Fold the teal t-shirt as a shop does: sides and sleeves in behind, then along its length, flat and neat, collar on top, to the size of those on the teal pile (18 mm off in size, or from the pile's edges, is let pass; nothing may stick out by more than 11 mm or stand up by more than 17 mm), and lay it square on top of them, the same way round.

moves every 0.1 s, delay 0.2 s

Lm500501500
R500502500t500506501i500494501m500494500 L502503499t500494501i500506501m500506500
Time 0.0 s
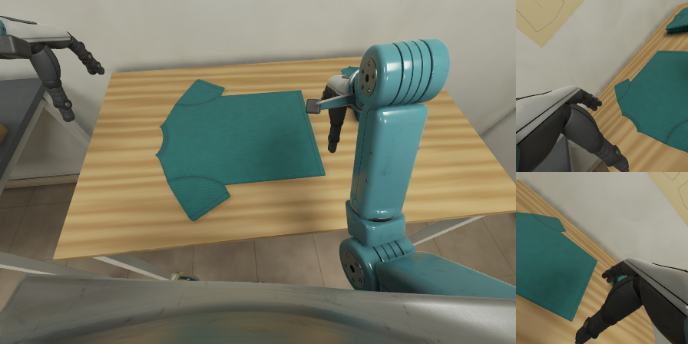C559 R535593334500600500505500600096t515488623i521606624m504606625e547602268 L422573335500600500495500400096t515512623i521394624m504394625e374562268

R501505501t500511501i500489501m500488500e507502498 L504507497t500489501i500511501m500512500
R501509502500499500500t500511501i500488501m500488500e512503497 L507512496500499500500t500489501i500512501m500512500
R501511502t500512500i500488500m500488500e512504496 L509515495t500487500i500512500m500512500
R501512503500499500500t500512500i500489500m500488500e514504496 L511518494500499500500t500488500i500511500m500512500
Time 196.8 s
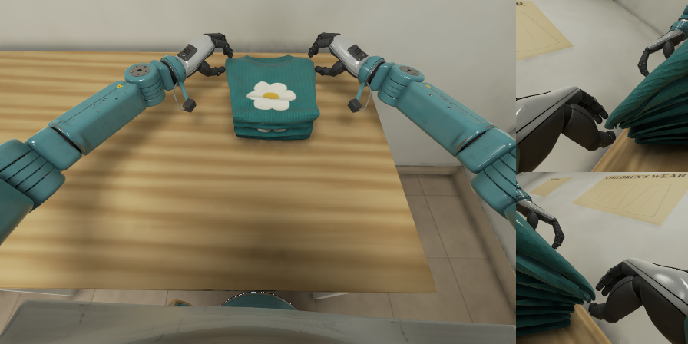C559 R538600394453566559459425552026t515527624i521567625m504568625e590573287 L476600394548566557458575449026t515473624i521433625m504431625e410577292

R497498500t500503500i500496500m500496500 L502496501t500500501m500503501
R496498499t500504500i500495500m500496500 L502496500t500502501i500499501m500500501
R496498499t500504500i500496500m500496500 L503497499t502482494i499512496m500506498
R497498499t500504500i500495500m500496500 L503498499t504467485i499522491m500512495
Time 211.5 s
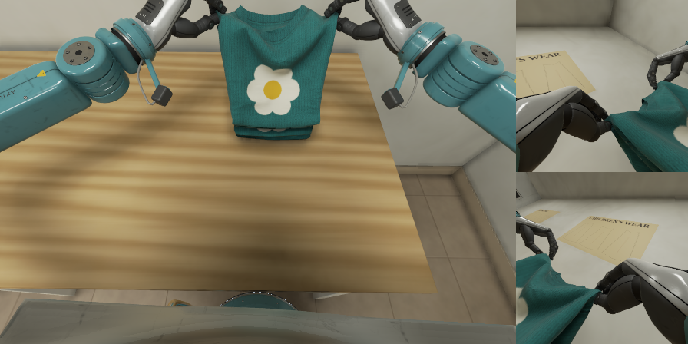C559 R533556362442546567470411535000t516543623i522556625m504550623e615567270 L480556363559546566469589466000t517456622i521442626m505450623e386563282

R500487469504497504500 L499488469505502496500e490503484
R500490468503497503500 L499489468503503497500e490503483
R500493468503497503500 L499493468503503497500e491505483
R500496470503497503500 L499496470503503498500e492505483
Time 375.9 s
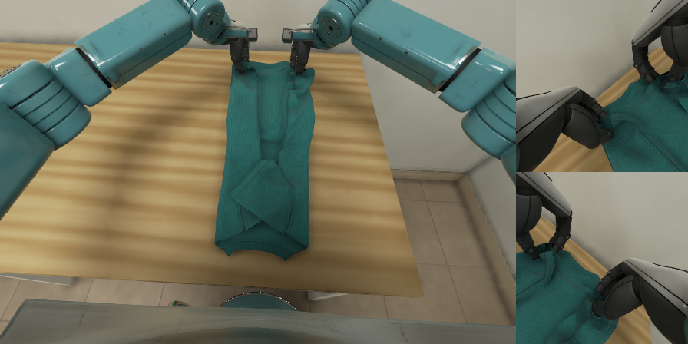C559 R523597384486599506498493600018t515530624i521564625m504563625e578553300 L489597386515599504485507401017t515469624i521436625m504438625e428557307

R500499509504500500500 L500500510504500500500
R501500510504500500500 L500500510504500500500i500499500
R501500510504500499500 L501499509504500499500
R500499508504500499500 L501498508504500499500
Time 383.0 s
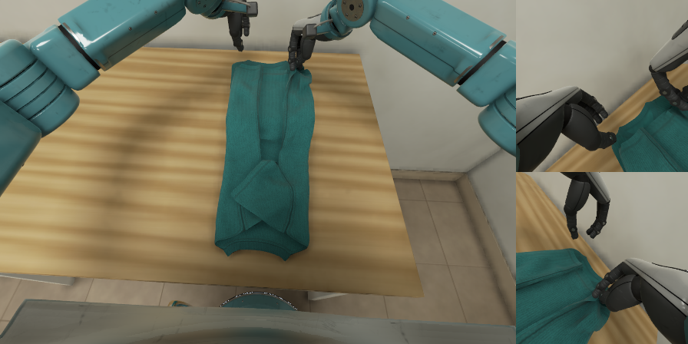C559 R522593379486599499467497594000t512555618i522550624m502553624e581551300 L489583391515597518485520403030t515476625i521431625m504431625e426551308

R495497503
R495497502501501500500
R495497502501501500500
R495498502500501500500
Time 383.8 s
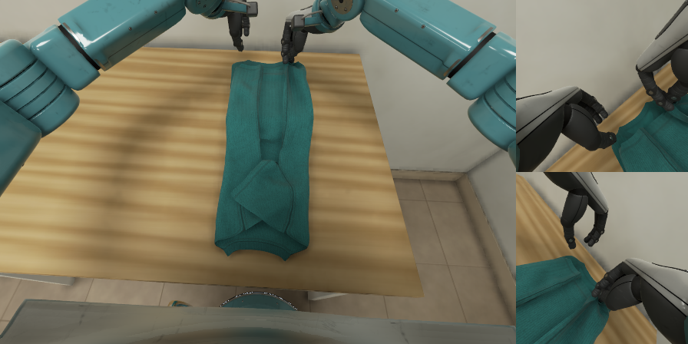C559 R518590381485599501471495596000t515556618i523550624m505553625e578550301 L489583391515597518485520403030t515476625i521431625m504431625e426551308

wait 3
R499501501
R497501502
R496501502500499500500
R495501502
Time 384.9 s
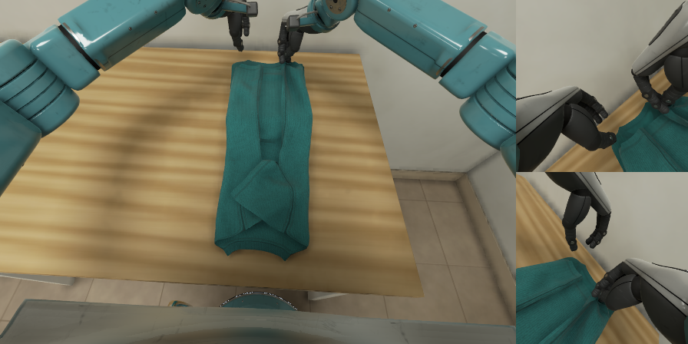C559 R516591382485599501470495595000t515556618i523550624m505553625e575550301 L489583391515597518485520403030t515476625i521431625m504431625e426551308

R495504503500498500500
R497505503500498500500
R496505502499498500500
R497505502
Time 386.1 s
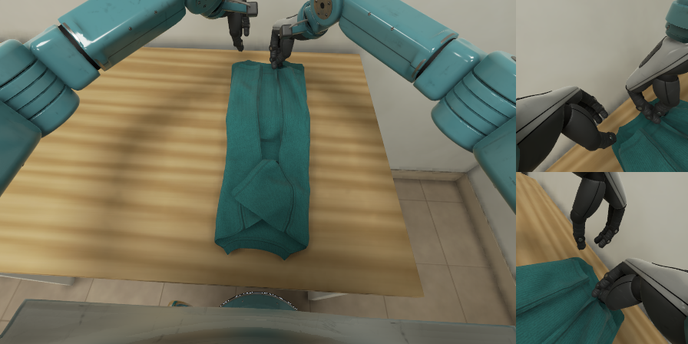C559 R511596385485599499464496593000t515556618i523550624m505553625e568551302 L489583391515597518485520403030t515476625i521431625m504431625e426551308

R500501500
R500502500
Rt504511493i496484492m499490495
Rt502495502i498495497m499498498
Rt501483506i499504501m499503500
Rt502480507i499507501
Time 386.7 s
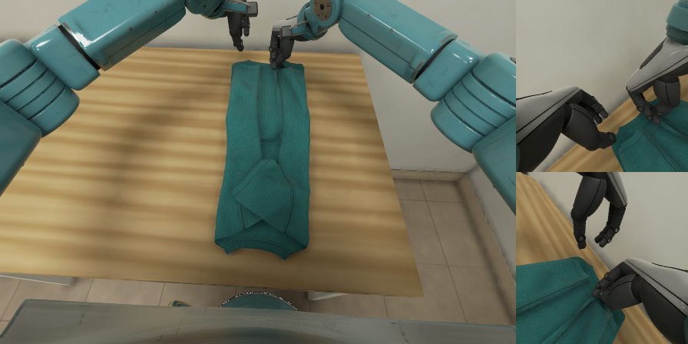C559 R512597385485599499464496593000t514556618i523550624m504553625e568552302 L489583391515597518485520403030t515476625i521431625m504431625e426551308

Rt502476508i499508501
R500500501t503471509i498509502m500503501
Rt504466509i497509501m500503500
Rt505467507i496506501
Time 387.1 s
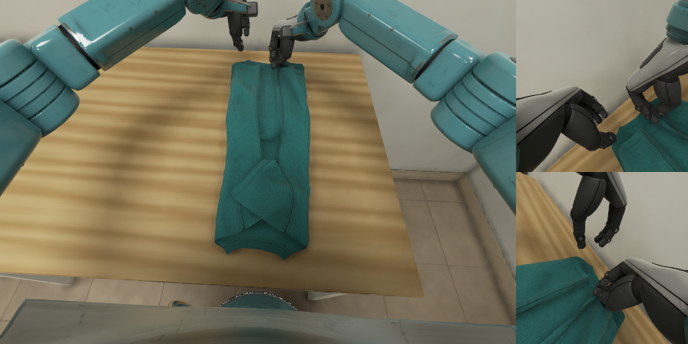C559 R512597385485599499464496593000t513554617i523554624m503556625e568552302 L489583391515597518485520403030t515476625i521431625m504431625e426551308

Rt501495501i499501500m501502500
Rt498506499i501500500m501503501
R500500501t498511498m501503500
Rm500502500
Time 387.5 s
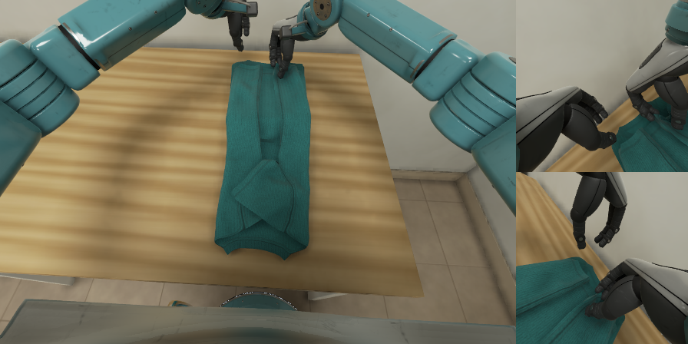C559 R511597385485599499464496593023t517523626i520562626m504559625e567552302 L489583391515597518485520403030t515476625i521431625m504431625e426551308

hold
Rt500499499i500502499m500503500
Ri500502500
R499500501m500502500
hold
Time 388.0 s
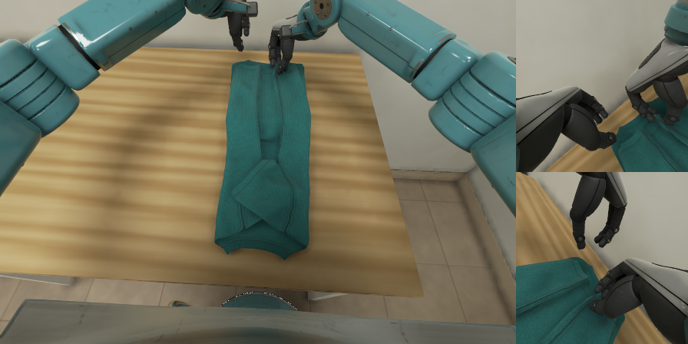C559 R511597385485599499464496593015t516532625i521562626m504561625e567551302 L489583391515597518485520403030t515476625i521431625m504431625e426551308

Rt500497500i500502500m500502500
hold
R500499501m500502500
hold
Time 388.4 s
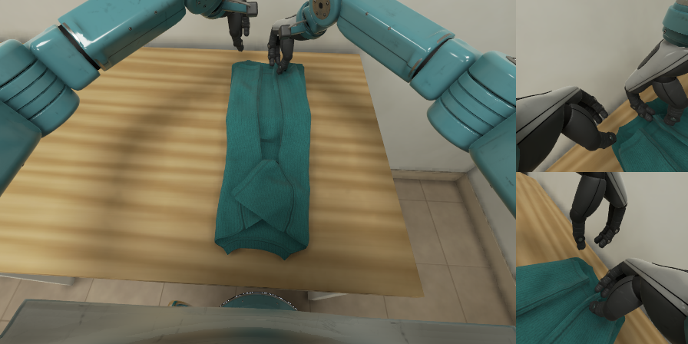C559 R511597386485599499464496593019t515530624i521564626m504564625e566551303 L489583391515597518485520403030t515476625i521431625m504431625e426551308

Rt500498500i500503500m500503500
hold
hold
hold
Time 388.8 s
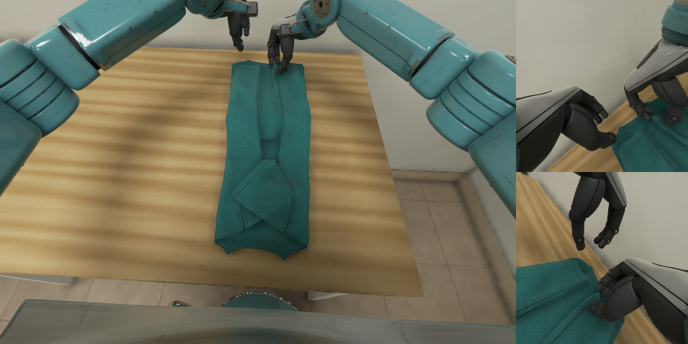C559 R511596386485599499464496593024t515527624i521566626m504566625e566551303 L489583391515597518485520403030t515476625i521431625m504431625e426551308

Lt500498500
R500498501 L500501499t500499500i500501500m500501500
R501495501 L500501498499500501500
R501492500 L500502497498501501500
R501491499500501500500 L500502496497501501500
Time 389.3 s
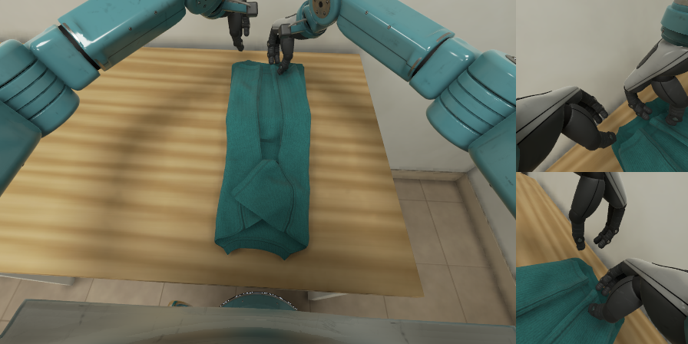C559 R511596386485599499464496593027t515526624i521568626m504568625e566551303 L489583391515597518485520403029t515475625i521431625m504431625e426552308

R502492499e505493501 L500504496497501502500
R502493499501501499500 L500504496497502502500
R504495499501503499500 L501504495497502502500
R505496498500506498500 L500504495497502502500
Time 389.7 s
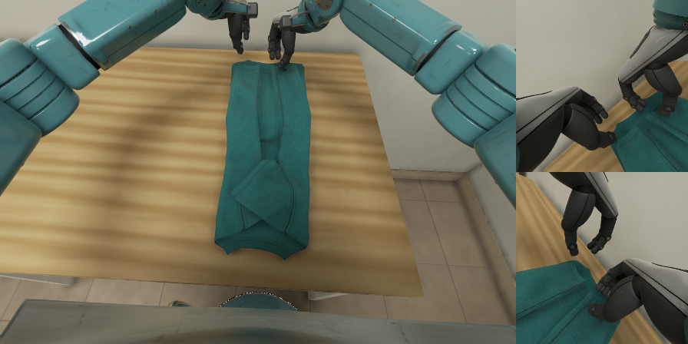C559 R511593386485599499464496593027t515526624i521568626m504568625e567549303 L489584389514598515484517403028t515475625i521431625m504432625e427551308

R508497497500507498500 L500505495496502502500
R509498496500507498500 L500506495496502503500
R510498495499507498500 L501506495496502503500
R510498494499507497500 L501506495496502502500
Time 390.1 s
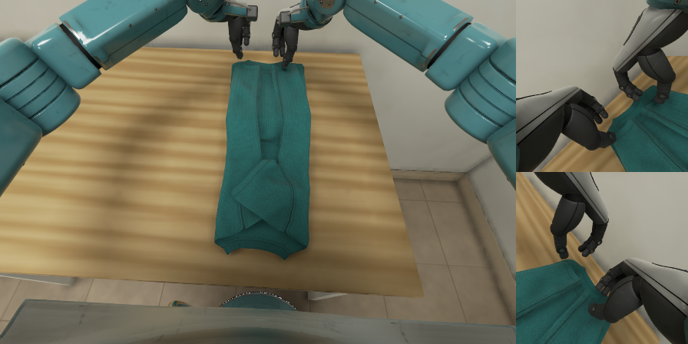C559 R514591385488599501471496596027t515526624i521568626m504568625e570548303 L489586387511599509480511403028t515475625i521432625m504432625e427551308

R509499494500506497500 L500506496497502501500
R509499495500506498500 L499507496498501501500
R507500495499505498500 L499507496498500500500
R506501495499503499500 L500506497498500500500
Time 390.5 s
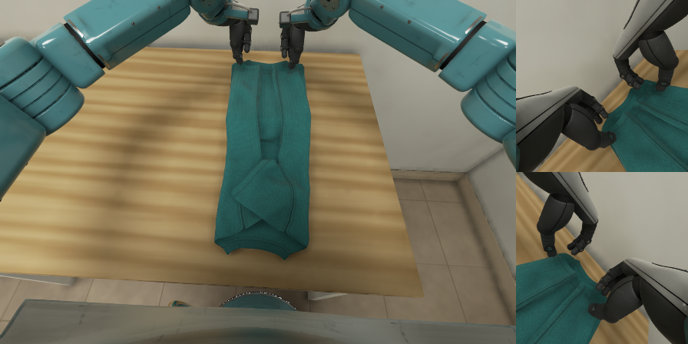C559 R518590383491600501481497598027t515526624i521568626m504568625e575547302 L489589385508600503477505403028t515475625i521432625m504432625e428551308

R504504496499502499500 L500505498498500500500
R503506497498501500500 L500505498
R502507497 L500504498499500500500
R502505498 L500504499
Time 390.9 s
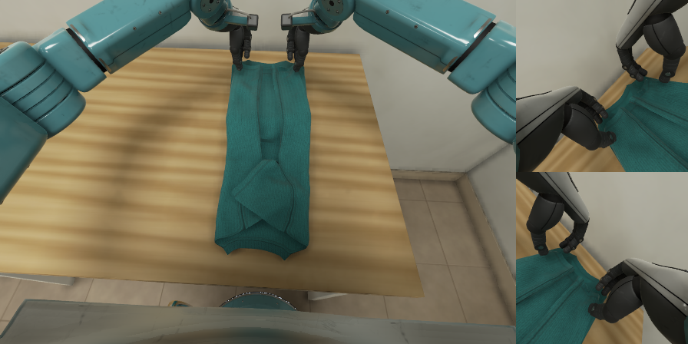C559 R521591381493600501487498599027t515526624i521568626m504568625e577547301 L489591383508600500476502403028t515475625i521432625m504432625e428552308

R501503499 L500502499499500500500
hold
hold
hold
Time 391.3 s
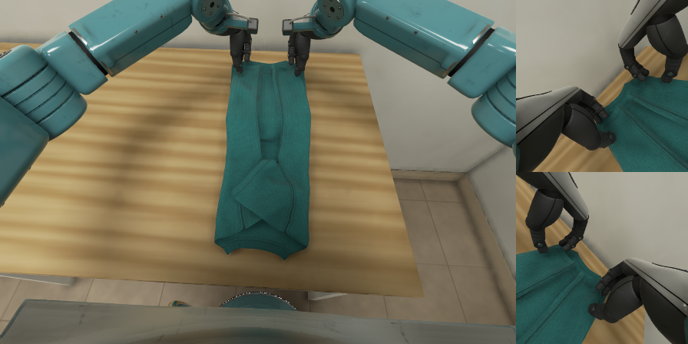C559 R522593380493600499487500599027t515526624i521568626m504568625e578548301 L489593383508600499476501403028t515475625i521432625m504432625e428553308

hold
hold
hold
L501499500
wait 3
R500502500 L500502499
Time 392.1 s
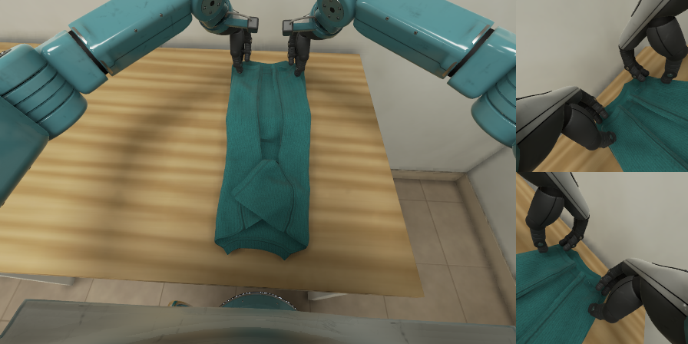C559 R522593380493600499487500599027t515526624i521568626m504568625e578548301 L489593383508600499476501403028t515475625i521432625m504432625e428553308

R500503499 L500503499
R500505499 L499505498
R500506498 L499506498
R500507498 L500507498
R500507498 L501507498
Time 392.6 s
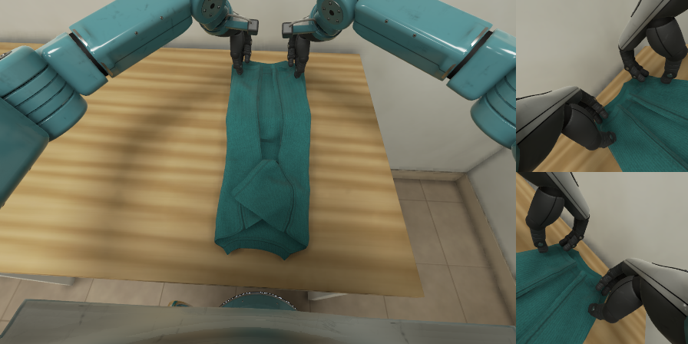C559 R522594379493600500487499599027t515526624i521568626m504568625e578549301 L489594382508600499476501403028t515475625i521432625m504432625e428553308

R500507499 L500507497
R500506499 L500507498
R500505499 L500506498
R500504499 L500504499500500501500
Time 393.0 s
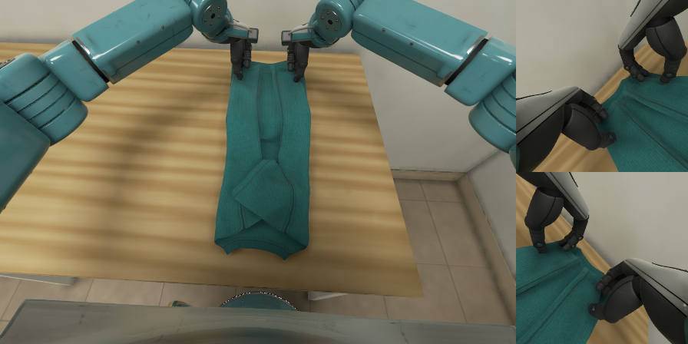C559 R522597379493600499487500599027t515526624i521568626m504568625e578550301 L489597381508600499476501403028t515475625i521432625m504432625e427555307

Rt500499501
L500501500
hold
R500501500t500499500
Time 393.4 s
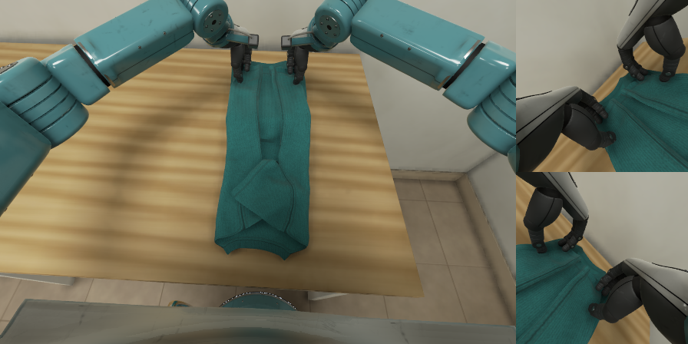C559 R522598378493600500487499599028t515526625i521568626m504568625e578551300 L489598381507600499476501403028t515474625i521431625m504432625e427556307

hold
R500502500 L500502500m500499500
hold
R500502500i499500500 L500502500
R500503500 L500502500m500500501
Rt500498500 L500502500
L500503500
Lt500501499
R500503500
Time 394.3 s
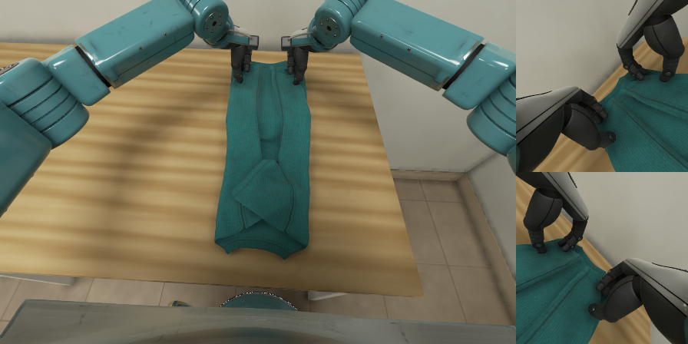C559 R522598379493600500487499599028t515525624i521568625m504568625e578551301 L489599381507600499476501403028t515474625i521431625m504432625e427556307

Ri500501500
Ri501501500m500500501 Lt500501500
Lt500498500i500502500m500501500
Lt501493499i499506499m500503499
Lt501487497i499509497m500505498
Li500508498
Lt500495499i500503499
Lt500502501i500498501m500501501
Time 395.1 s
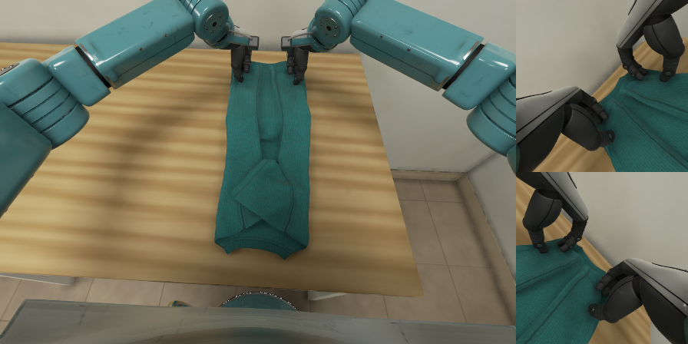C559 R522598379493600500487499599028t515525624i521568625m504568626e578551301 L489599381507600499476501403020t516470623i521436624m504434624e427556307

Lt500505502
Rt500499501m500501500 Lt500505502i500497501
hold
Lt499503501
Li500499501
Ri499501500 Lt499503501
Rt500498500
hold
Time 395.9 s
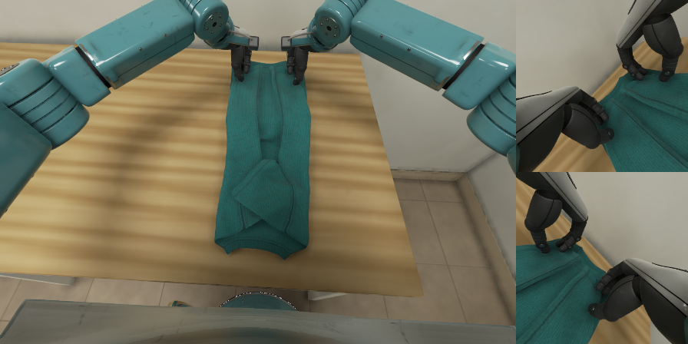C559 R522598379493600500487499599028t515526625i521568625m504568625e578551301 L489599381507600499476501403017t515468623i521437625m504436624e427556307

R500504499t500501500m500500499 L500503500
Rt500507498i500497499m500498499 L500503499i500499501m500500501
R500503498t501516496i500491498m500495499 Lm500499501
Rt503527490i500483495m500491497 L499503498i500498501
R500503499t504535483i500477491m500488495 Li500501499
R500503498t504528486i499481492m500489496 L499504498t500495499i500505498m500502499
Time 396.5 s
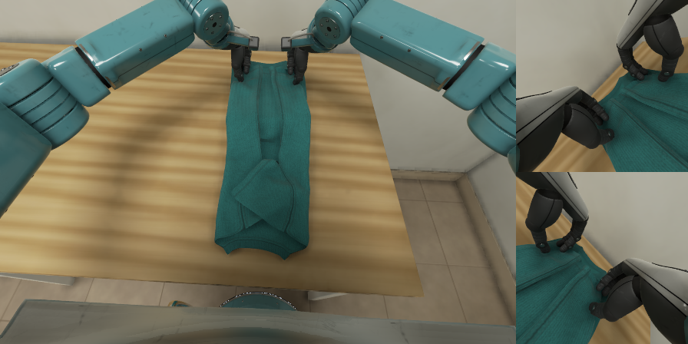C559 R522599378493600500487499599021t515531623i521566625m504567624e579551300 L489599381507600499476501403018t515469624i521437626m504436625e427556307

R500502498t503521489m500492498 L499503497t501488497i500510497m500505499
R500502498i499483493 L499503497t503476491i500516494m500509497
Rt504520489i500481492m501493498 L499503498t504467483i499521490m501512495
R501503498t504520489i500480492 Lt504473485i499518491m501511495
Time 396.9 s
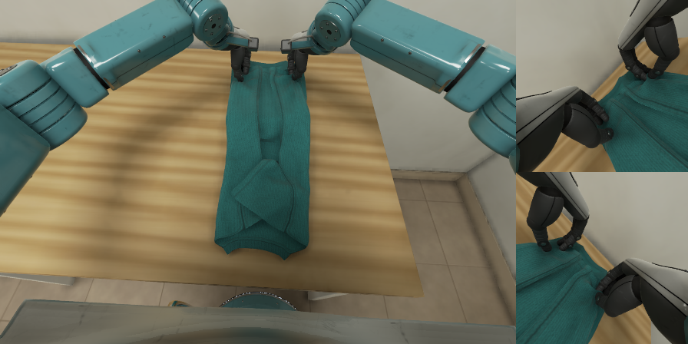C559 R522599377493600500487499599000t515548618i520559623m504558621e579552300 L489599380507600499476501403012t515465623i521441624m504436624e426557307

Rt504521489i499479492m501492498 L499502498i498519491m500508497
R501503498t504522488i500478491
R501504497t504523487i499478490m500491497 L499502499t505476487i498519491
Rt504523487i496479490m500490496 L499503498t506475486i498521490m501507498
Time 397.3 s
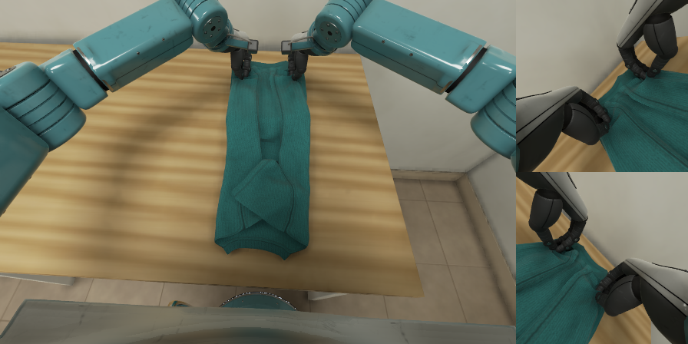C559 R522599377493600500487499599000t516548619i520559624m504557622e580552300 L489600379507600499476501403000t514454619i522446623m505445621e425557306

R500504497
Rt504522487m501489495 L499503498t506474486i499522490m501508498
R501503498t505522487i497479490m501489495 Lm500509497
Ri497479490 L500504498t506473485i497522489
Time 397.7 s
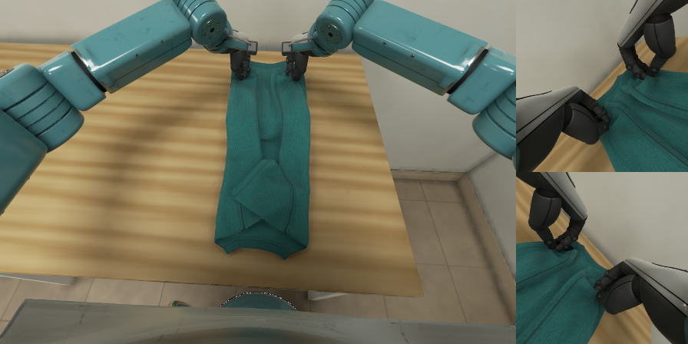C559 R522599376493600500486499599000t515551618i523556624m504557624e581552300 L488600378507600499476501403000t514454620i522447623m504446622e425557306

R501504499 Lt506472484i498523488m500509496
Rt506523486i498478489 Lm501510496
Rm502488495 Lt507472483
L499504500t507472484
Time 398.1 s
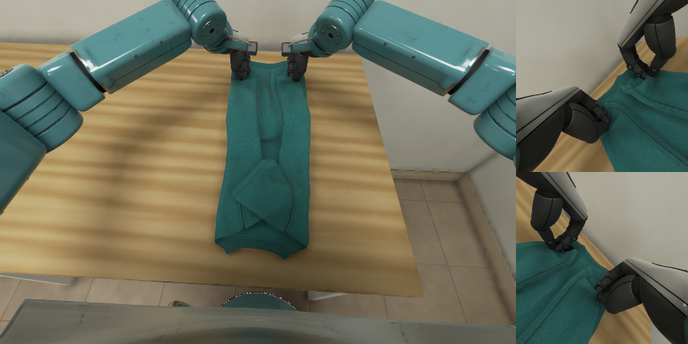C559 R522599376493600500487499599000t514551619i522556624m503557624e581552300 L488599378507600500476501403000t513454621i522448624m503446623e424558306

Li498522488
hold
Rm500488494 Lt507471483m501511495
Li498523488
Rt505524486i496478489
R500503499 L499503499
R500501499m502488494 L499502498t507470482i498523487
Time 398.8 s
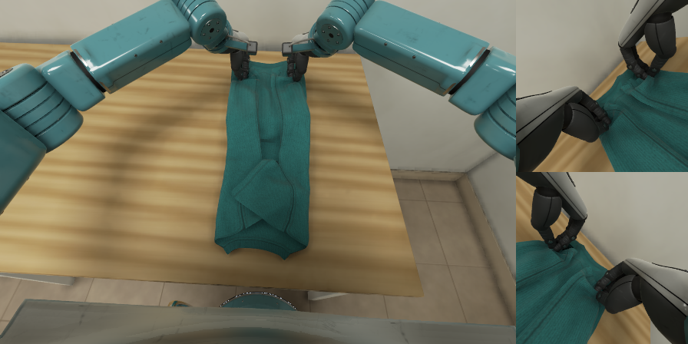C559 R522599376493600500487499599000t514551619i523556624m503556624e581552300 L488599378507600500476501403000t513454621i521449624m504447624e424557306

R500499498t506524485i497477488m502487494 L500499497m501511494
R500496497i497476488 L500496496
R499493497499500500500 L500493496t508474484i498519489m501512494
R499491497 L500491495499500499500
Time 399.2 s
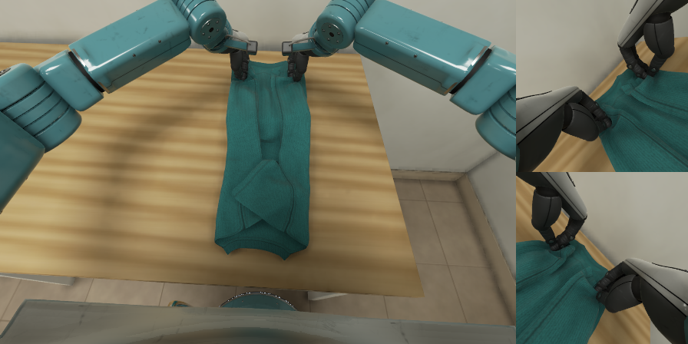C559 R522598375493600500487499599000t514551619i522556624m504556625e581552299 L488599377507600499476501403000t512450620i521454622m504446624e424557306

R499490496t506525485 L500491495
R500491495m501487493 L500491495
R500492495 L500491495
R500493496 L500492495
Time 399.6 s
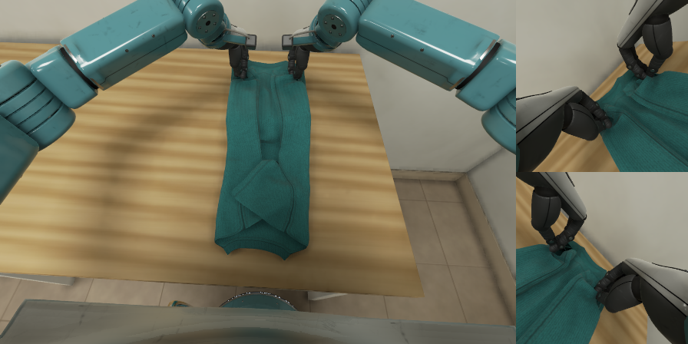C559 R522595373493600499486500599000t514551620i522556625m504556625e582551299 L488595375507600498476500403000t512449619i521455622m503447624e423556306

R499495497t506525484 L500494497
R500498498 L500498499
hold
R500500500
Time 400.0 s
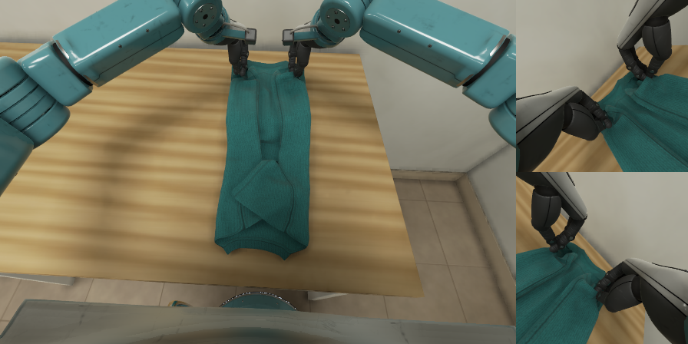C559 R521592371493600499487500599000t514551620i522556625m503556625e583549299 L488592373508600498476500403000t512449619i521455622m503447624e421555306

R500500500 L500500500t507479488i498514492m502509495
Lt505486493i499509496m501507497
Lt503493496i500505498m501504498
Lt502500499i502500501m500501500
Lt502508502i503496503m500499501
Lt500509502i502495503m500498501
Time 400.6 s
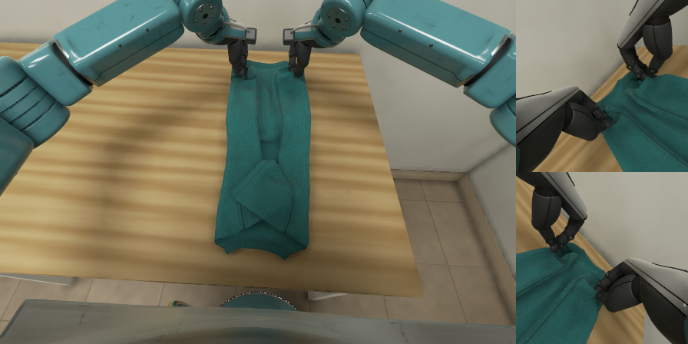C559 R522592371493600499487500599000t514551620i522556625m503556625e584549299 L488592373508600498476500403000t511450620i520454623m503447624e421555306

hold
hold
Lt501498499i500502499m500502499
Lt503482492i498512494m501507497
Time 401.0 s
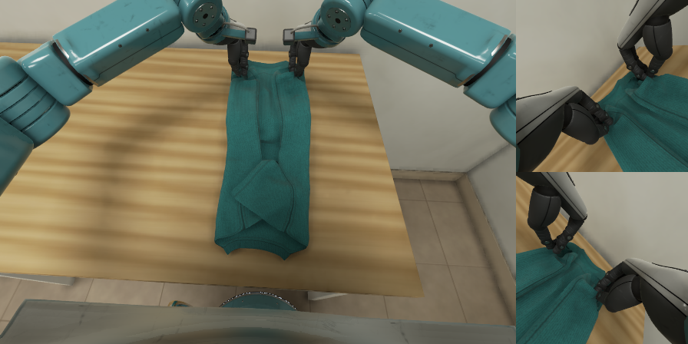C559 R522592371493600499487500599000t514551620i522556625m503556625e584549299 L488592373508600498476500403000t512457621i524449626m503445625e421555306

Lt505469483i497521488m501512494
Lt505471484i496518489m501511494
Lt503483491i498509495m501508496
Lt501511504i504491504m501502501
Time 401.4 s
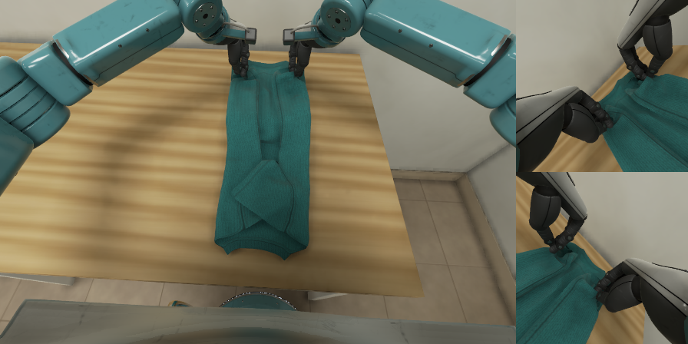C559 R522592371493600499487500599000t514551620i522556625m503556625e584549299 L488592373507600498476500403000t513449618i521457622m503447625e421555306

Lt502510504
hold
Lt501508503i504493503
Lt500506501i502497501
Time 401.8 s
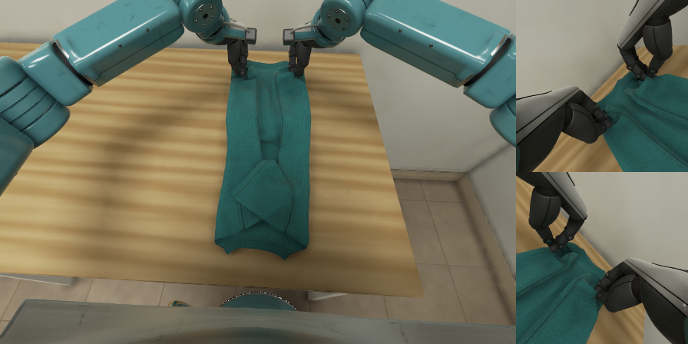C559 R522592371493600499487500599000t514551620i522556625m503556625e584549299 L488592373508600498476500403000t511453620i522452624m503447626e421555306

Li500500501
Lt500502500i499501500
Lt502499499i498505499m501503499
Lt504484493i497515494m501508496
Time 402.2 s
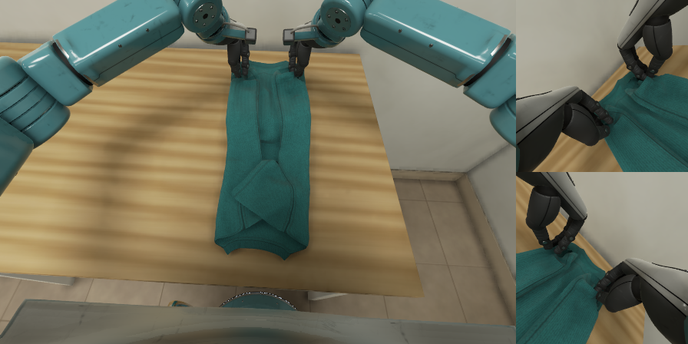C559 R522592371493600499487500599000t514551620i522556625m503556625e584549299 L488592373507600498476500403000t512460622i525447626m503448626e421555306

Lt506471485i496523488m502512493
Lt505469482i496522487m501512492
Lt504479489i497512493m500509494
Lt503487494i500508496m497508496
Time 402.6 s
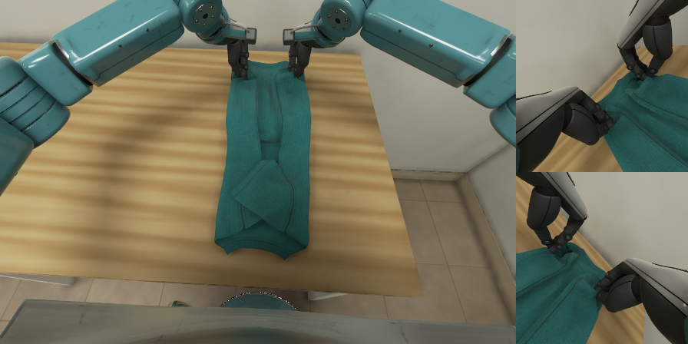C559 R522592371493600499487500599000t514551620i522556625m503556625e584549299 L488592373507600498476500403000t513454620i522457623m507450625e421555306

Lt503495498i502502500m498505498
Lt503502500i505497501m500502499
Lt503508502i506494503m500500501
hold
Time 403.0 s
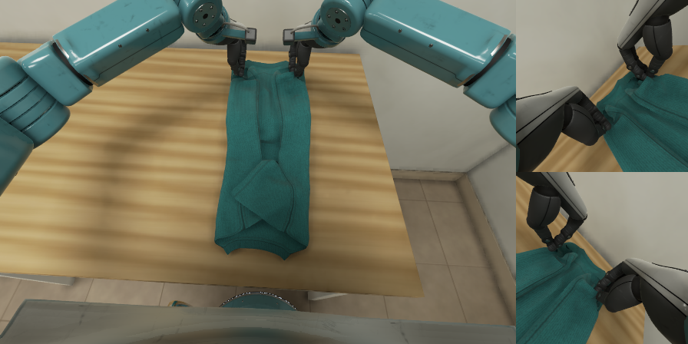C559 R522592371493600499487500599000t514551620i522556625m503556625e584549299 L488592373508600498476500403000t510454619i519456623m503449626e421555306

Lt500507502i502495502
Lt501500501i499501500m500502499
Lt503483494i498511495m501507496
Lt505470485i497519489m502512492
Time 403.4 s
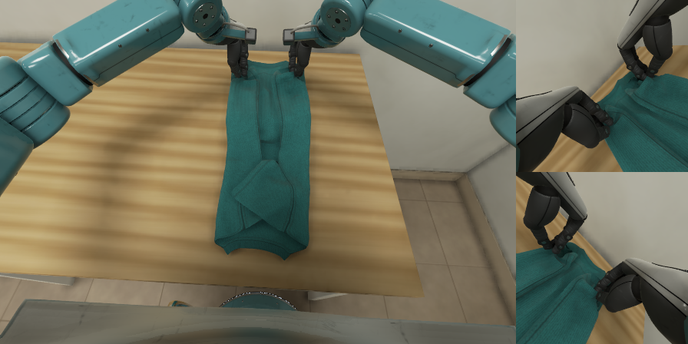C559 R522592371493600499487500599000t514551620i522556625m503556625e584549299 L488592373507600498476500403000t512462621i524451625m503449626e421555306

Lt505470484i496519489m502511493
Lt504481490i498509495m501508495
Lt503489495i501505498m502506497
Lt503497498i504501501m502504499
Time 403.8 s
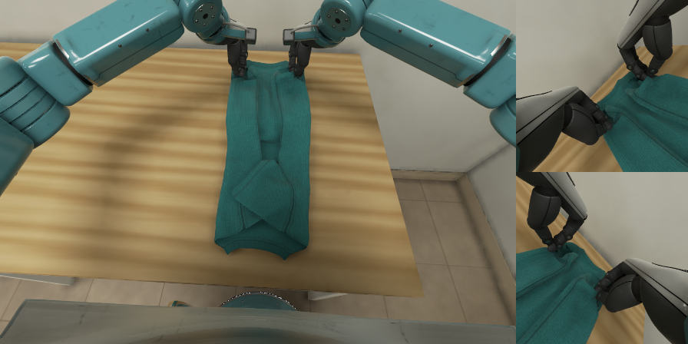C559 R522592371493600499487500599000t514551620i522556625m503556625e584549299 L488592373507600498476500403000t511453619i520458622m502450625e421555306

Lt502504501i505496503m502502500
Lt500509502i501491503m501500500
hold
Li501495502
